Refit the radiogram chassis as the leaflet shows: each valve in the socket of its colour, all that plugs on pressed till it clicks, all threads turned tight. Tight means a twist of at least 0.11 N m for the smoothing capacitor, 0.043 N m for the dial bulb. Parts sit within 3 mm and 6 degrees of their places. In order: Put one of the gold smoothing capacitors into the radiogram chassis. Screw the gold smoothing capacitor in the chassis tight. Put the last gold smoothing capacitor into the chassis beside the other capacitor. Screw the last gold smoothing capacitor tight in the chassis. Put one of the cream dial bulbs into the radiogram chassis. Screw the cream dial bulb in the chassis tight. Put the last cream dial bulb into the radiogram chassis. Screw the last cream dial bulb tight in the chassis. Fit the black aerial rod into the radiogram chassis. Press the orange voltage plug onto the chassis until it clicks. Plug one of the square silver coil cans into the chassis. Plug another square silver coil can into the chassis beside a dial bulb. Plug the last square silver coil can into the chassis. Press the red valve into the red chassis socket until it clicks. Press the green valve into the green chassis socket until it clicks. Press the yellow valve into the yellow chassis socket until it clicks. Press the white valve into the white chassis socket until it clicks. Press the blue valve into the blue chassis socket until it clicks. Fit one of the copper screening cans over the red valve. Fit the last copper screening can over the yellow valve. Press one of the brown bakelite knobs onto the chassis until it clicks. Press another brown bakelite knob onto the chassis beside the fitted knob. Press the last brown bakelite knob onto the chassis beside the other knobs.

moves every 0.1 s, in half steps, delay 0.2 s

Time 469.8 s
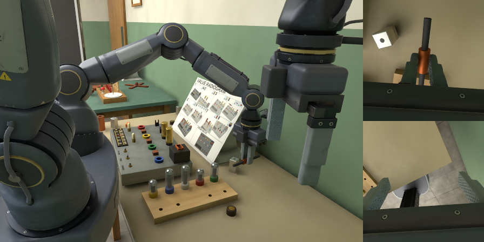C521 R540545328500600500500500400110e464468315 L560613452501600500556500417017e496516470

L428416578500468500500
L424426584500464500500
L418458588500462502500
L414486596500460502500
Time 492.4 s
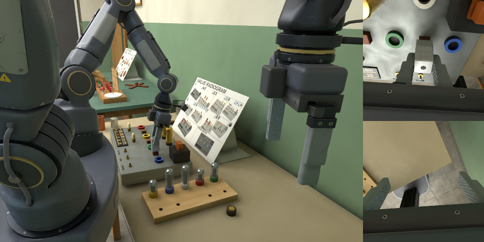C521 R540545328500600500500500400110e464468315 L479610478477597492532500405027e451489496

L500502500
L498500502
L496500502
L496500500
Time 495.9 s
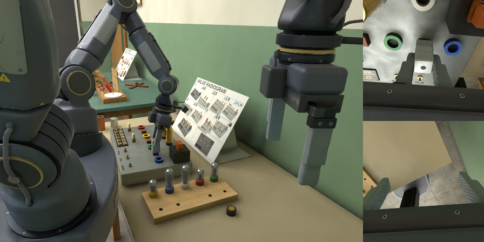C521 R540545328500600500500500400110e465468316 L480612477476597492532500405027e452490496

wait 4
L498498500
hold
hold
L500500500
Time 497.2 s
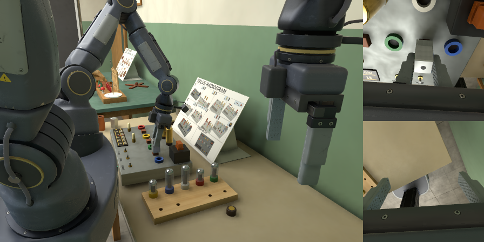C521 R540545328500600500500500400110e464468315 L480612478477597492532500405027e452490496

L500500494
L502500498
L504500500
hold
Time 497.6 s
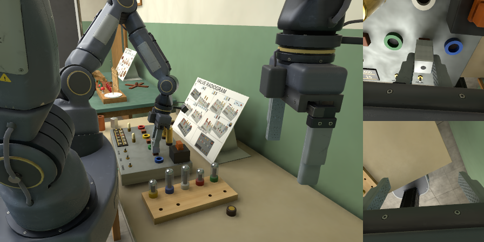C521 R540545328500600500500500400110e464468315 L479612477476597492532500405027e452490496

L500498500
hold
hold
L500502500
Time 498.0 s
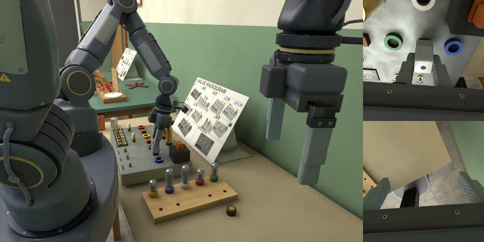C521 R540545328500600500500500400110e465468316 L479612478476597492532500405027e452490496

L500504500
L500508500
L500508500
L500508500
L500508500
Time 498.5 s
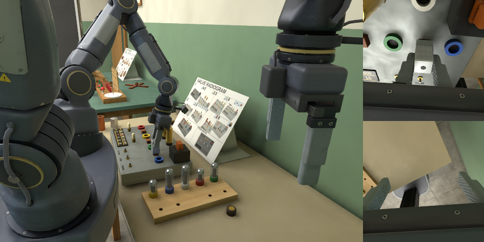C521 R540545328500600500500500400110e465468315 L479613478476597492532500405027e453490497

L500508500
L500508500
L500506500
hold
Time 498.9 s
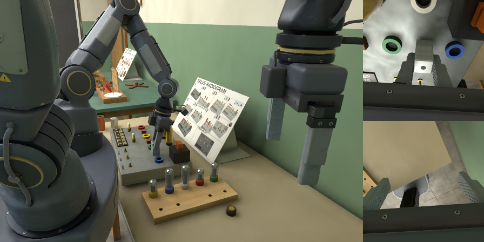C521 R540545328500600500500500400110e465468315 L479615478476597492532500405027e454492497

hold
L500500500
hold
hold
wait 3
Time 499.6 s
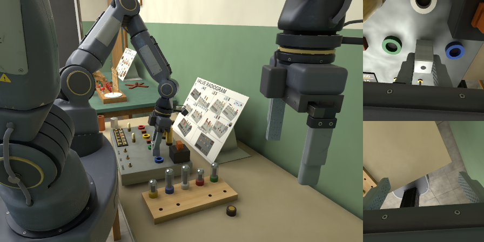C521 R540545328500600500500500400110e465468316 L479615478476597492532500405027e454492497

L500504500
L500508500
L500512500
L500514500
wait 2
L502508500
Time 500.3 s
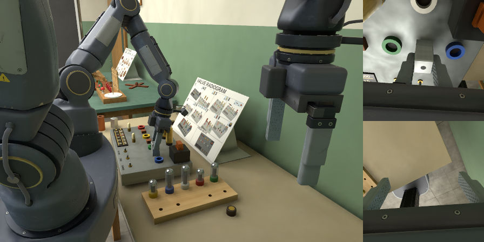C521 R540545328500600500500500400110e465468316 L479615478476597492532500405027e454492497

L502504500
L502500500
L502498500
hold
L502496500
hold
hold
L498498500500500500500
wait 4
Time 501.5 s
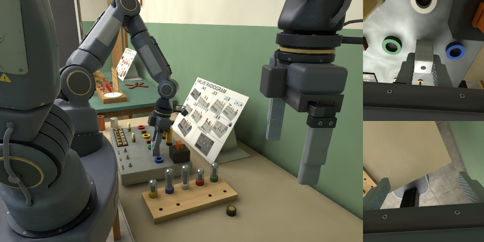C521 R540545328500600500500500400110e465468315 L479615478476597492532500405027e454492497

hold
hold
hold
L498498500500500500512
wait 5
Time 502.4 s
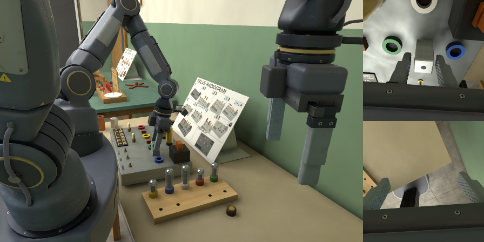C521 R540545328500600500500500400110e464468315 L479615478476597492532500405039e454492497

hold
hold
L498500498
L498500498500500498500
L498500498
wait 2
L502468500
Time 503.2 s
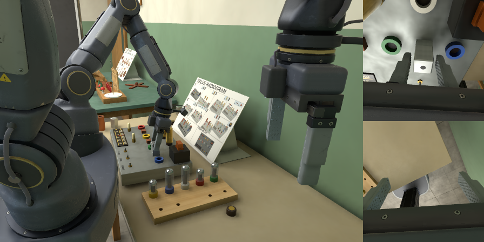C521 R540545328500600500500500400110e464468315 L479615477477597492532500405039e454492497

L510436508500498498511
L538426534504496492500
L566438564506492486500
L590464586506490482500
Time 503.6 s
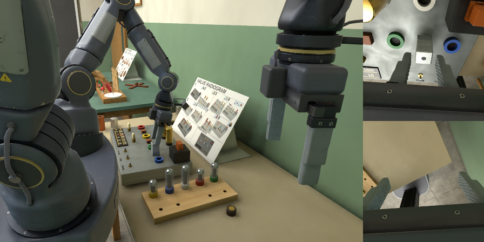C521 R540545328500600500500500400110e464468315 L480609478477597492532500405039e450488495

L596492594508490480500
L594530592508492480500
L582554580508492482500e542562538
L560560560506494486500
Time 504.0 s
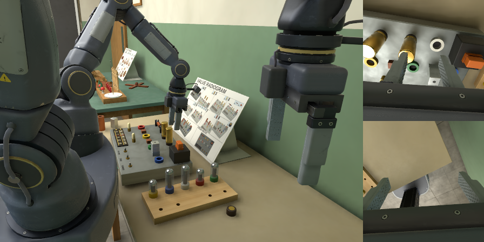C521 R540545328500600500500500400110e465468315 L500601497491600496539500408050e448487495

L540546540506496490500
L520526520
L506508504
hold
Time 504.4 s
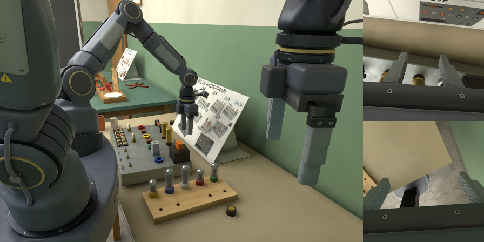C521 R540545328500600500500500400110e464468315 L512612508499600500543500409050e455498502

hold
B500502500
B498509500
B496518500
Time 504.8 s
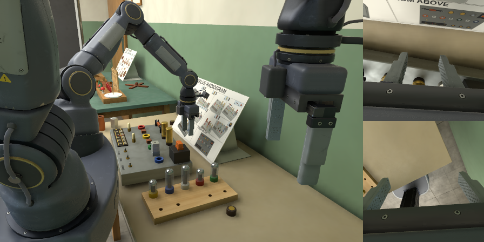C521 R540545328500600500500500400110e464468315 L512613508500600500542500409050e456499502

B494528500
B492538500
B490546500
B488553500
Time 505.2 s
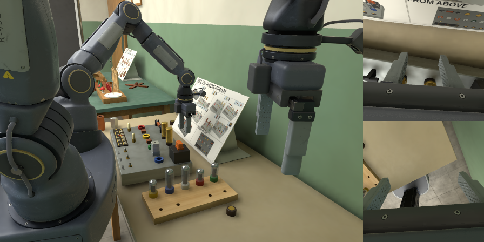C521 R536545336500600501500501400110e461468322 L508612516500600500542500409050e453499508

B487559500
B486565499
B486566500
B485570500
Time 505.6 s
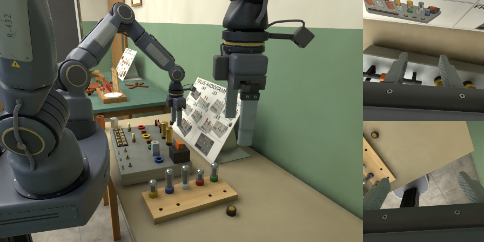C521 R526545358500600500500500400110e452468342 L498613538500600500542500409050e444499529

B485570500
B485568500
B486566500
B487561500
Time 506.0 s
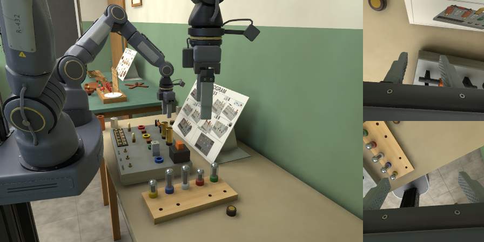C521 R514545385500600500500500400110e440468369 L486613565500600500542500409050e432499555

B488554500
B489549500
B491541500
B494531500
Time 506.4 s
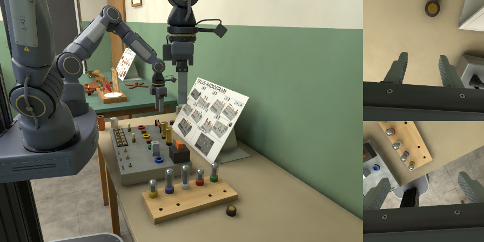C521 R503545408500600500500500400110e429468393 L475613588500600500542500409050e421499579

B496522500
B497512499
hold
hold
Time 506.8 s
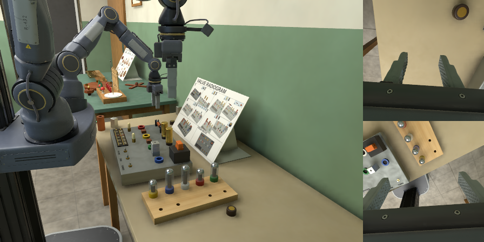C521 R498545419500600500500500400110e423468406 L471613599500600500542500409050e415499592

hold
hold
hold
hold
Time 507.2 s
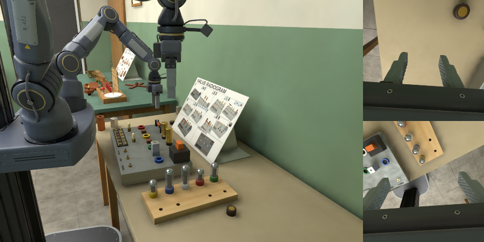C521 R498545419500600500500500400110e422468407 L470613599500600500542500409050e415499593

hold
L522500522502498496500
L548500548504496490500
L574502572508492484500
L590502590510490480500
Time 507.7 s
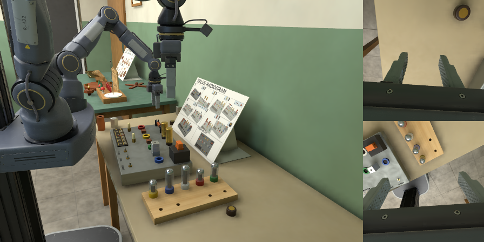C521 R498545419500600500500500400110e422468407 L472613601501600501543500410050e415500593

L598502598512490478500
L594500594512490480500
L576498574510492484500
L554498552508496488500
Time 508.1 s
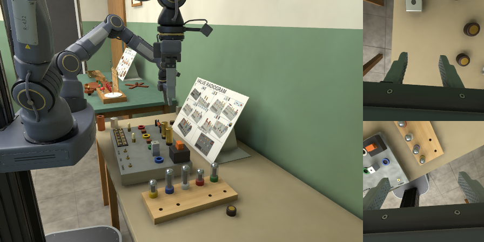C521 R498545419500600500500500400110e422468407 L490614619513599507548500412050e421509596

L526498528504498492500
hold
hold
L500498498
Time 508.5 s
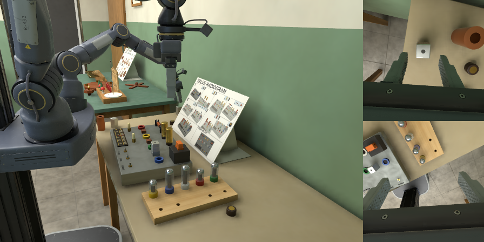C521 R498545419500600500500500400110e422468407 L502614630521597512552500414050e426518597

hold
hold
L502526500502496500500
L504554502502492500500e516544506
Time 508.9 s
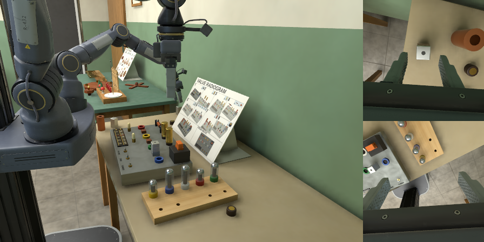C521 R498545419500600500500500400110e422468407 L502614631521597512552500414050e426518597

L506566502e520554506
L504556504500498500500
L502532500
hold
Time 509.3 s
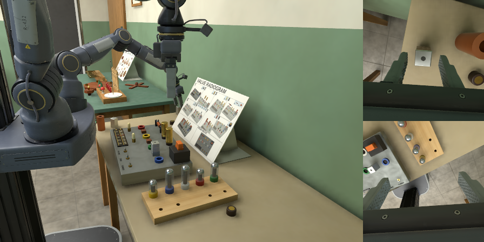C521 R498545419500600500500500400110e422468407 L503623631521597514555500416050e429525598

hold
L498498500500500500468
hold
hold
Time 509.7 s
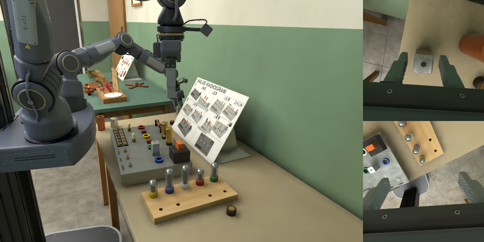C521 R498545419500600500500500400110e422468407 L504627631521597514555500416050e430528598

hold
hold
hold
hold
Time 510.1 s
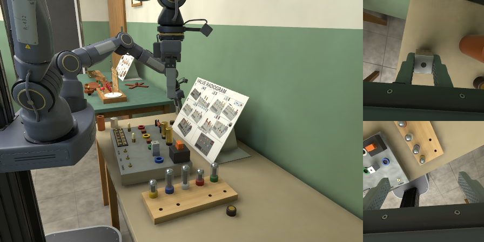C521 R498545419500600500500500400110e422468407 L504627632520597514555500416027e430529598

hold
L494474484
L490452464500502500500
L482444428500504500500
L472456394500506500500
L468462376500508500500
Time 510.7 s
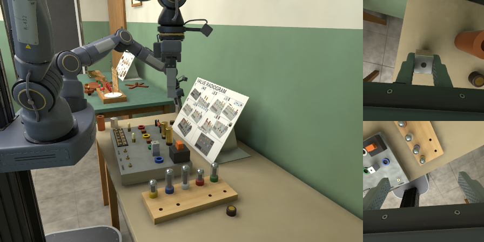C521 R498545419500600500500500400110e422468407 L503624629521597514555500416027e429523597

L466466372500508500500
L466468370500508500500e498430450
L466468370500506502500e498438448
L466468372498506502500e500444444
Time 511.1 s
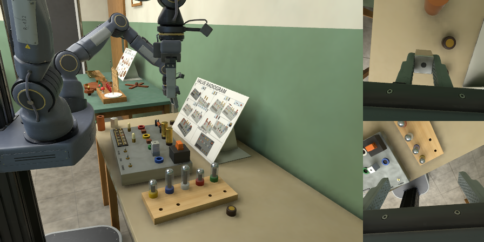C521 R498545419500600500500500400110e422468407 L497615604522597513550500413027e427504589

L468466372498508500500e502446440
L468466370500508500500e502448436
L466468372500508502500
L466472368500508502500
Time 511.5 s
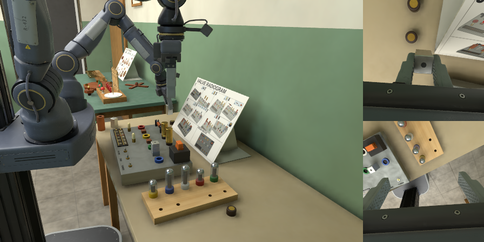C521 R498545419500600500500500400110e422468407 L491609581522597512546500411027e427491577

L466476372500506500500
L466486370500508500500
L466494370498508500500
L466502368498508500500e524494430
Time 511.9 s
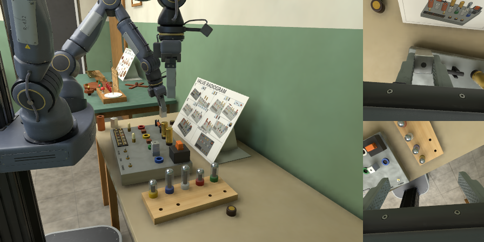C521 R498545419500600500500500400110e422468407 L483602550523597511541501409027e427482562

L466506368500508500500
L466512374500508500500
L468518382498506500500
L478532422498504500500
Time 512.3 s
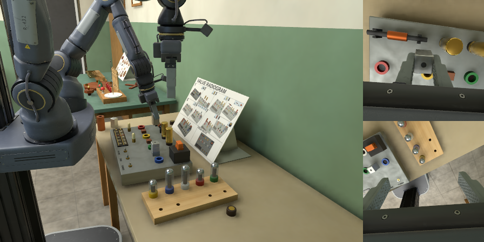C521 R498545419500600500500500400110e422468407 L477602523523597510536501407027e431480546

L486540458
L494528486
hold
L498500502500500500500
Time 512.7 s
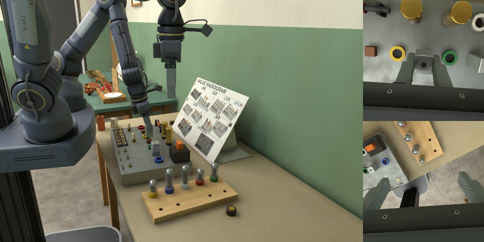C521 R498545419500600500500500400110e422468407 L472608505523597508533500405027e437483531

hold
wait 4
L500498504
hold
L498498502
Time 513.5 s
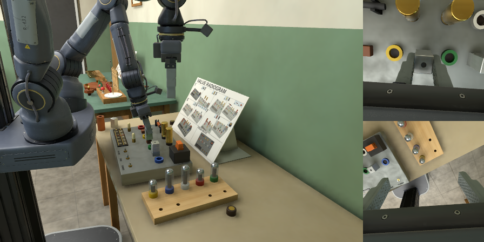C521 R498545419500600500500500400110e422468407 L472610504523597508532500405027e438484529

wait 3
L498500502
L496502502
L496506500
L498508500
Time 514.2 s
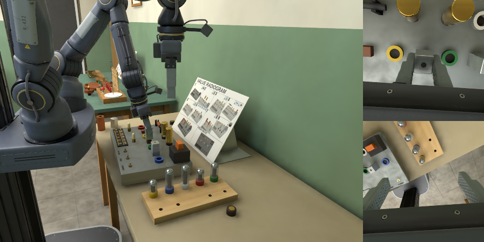C521 R498545419500600500500500400110e422468407 L472610505523597508532500405027e438483530

hold
L500502502
L498500504
L496500504
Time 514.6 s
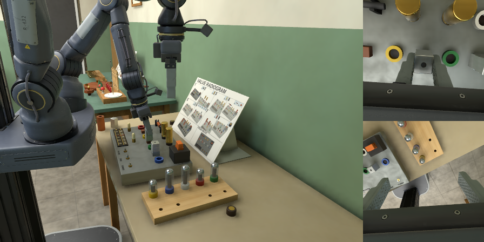C521 R498545419500600500500500400110e422468407 L472611505523597508532500405027e439484528

L494500500
hold
L498500498
L500500498
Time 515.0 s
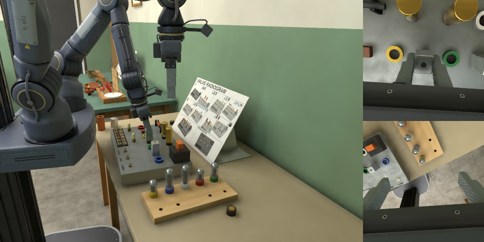C521 R498545419500600500500500400110e422468407 L472611505523597508532500405027e438484528

L502500500
L502500504
L498504504
L496508502
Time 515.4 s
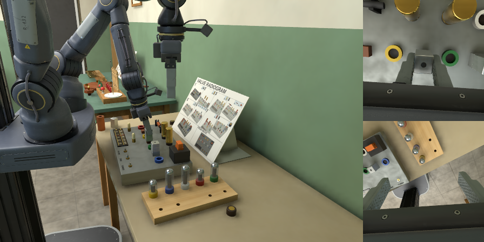C521 R498545419500600500500500400110e422468407 L472611504523597508532500405027e439484528

L496510502
L498500502
hold
hold
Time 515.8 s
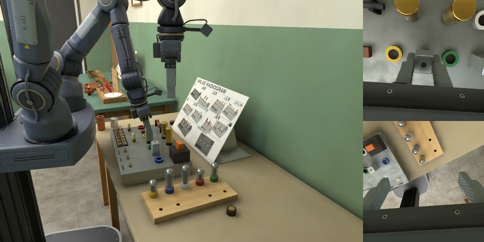C521 R498545419500600500500500400110e422468407 L472611504524597509532501405027e439484528

hold
hold
hold
L496498502
